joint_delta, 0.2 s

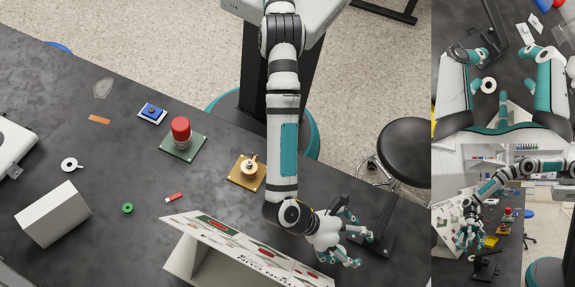R joints -36 82 46 60 64 -10, 528 584 86, -40 68 -62, 92 32 -25, 92, tips 0 -54 147, 52 -16 146, 32 44 146, -31 44 147, -51 -17 147. Torso joints 728. Base. Camera 1033 536 1153, -43 -33 -84, -60 80 -1

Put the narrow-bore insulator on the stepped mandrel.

R497515493511484500500t500500500i500500500m500500500r500501500l500500500 B500500500
